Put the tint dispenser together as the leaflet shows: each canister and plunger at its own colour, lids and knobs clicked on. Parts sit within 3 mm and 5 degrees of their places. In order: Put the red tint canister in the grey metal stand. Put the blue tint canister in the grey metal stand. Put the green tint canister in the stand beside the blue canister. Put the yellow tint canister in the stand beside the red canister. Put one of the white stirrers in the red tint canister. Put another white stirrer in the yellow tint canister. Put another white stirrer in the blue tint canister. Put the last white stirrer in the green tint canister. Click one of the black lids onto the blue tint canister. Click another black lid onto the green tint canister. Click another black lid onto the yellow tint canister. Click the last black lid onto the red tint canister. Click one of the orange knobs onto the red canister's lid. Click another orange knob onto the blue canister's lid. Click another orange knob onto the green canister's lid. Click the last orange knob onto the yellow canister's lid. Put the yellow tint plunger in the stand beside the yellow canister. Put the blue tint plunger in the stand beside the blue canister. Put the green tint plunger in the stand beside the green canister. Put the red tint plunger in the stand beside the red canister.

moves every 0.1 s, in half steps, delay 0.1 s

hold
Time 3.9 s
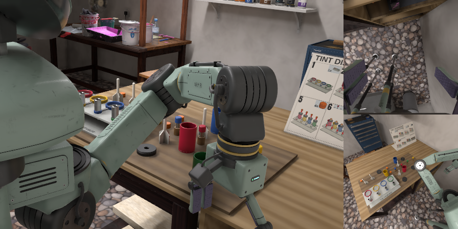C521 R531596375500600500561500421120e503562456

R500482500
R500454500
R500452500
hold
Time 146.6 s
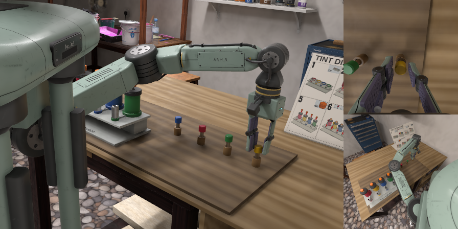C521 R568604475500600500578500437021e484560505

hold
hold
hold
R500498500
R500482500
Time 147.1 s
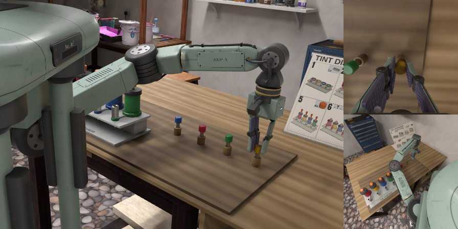C521 R568604475500600500578500437020e484560505

R498462500e498478490
R488442502e490468492
R475432507e480466500
R448432516e459464520
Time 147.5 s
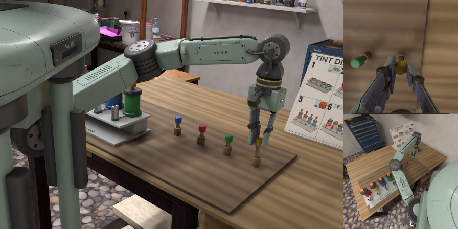C521 R566595475500600500578500437020e482554504

R425440521e440466536
R411448525e427470545
R408454528498500502500e423474543
R406462528e420478540
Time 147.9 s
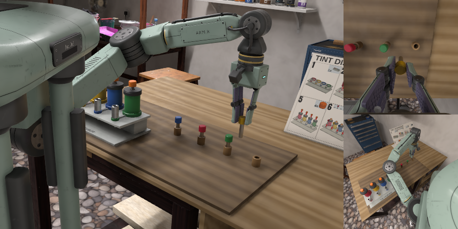C521 R550583480501600501578499437020e467547513

R404466529e418484538
R402468529e415488537
R402472529e415492533
R404476531e416498528
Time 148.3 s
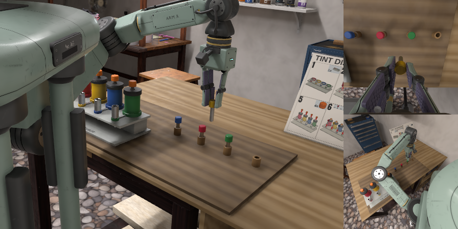C521 R529575486501600500578499437020e448544521

R404476533e415502524
R402478533e414506521
R399478534e410510519
R401480533e409512515
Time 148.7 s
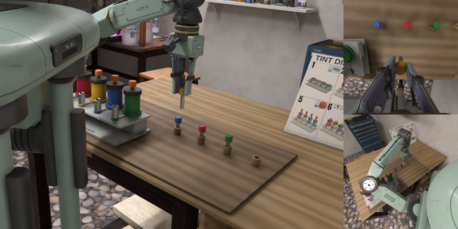C521 R508570493501600500578500437020e429545526

R402484533
R399486536
R399486538e401510495
R402490539e388496479
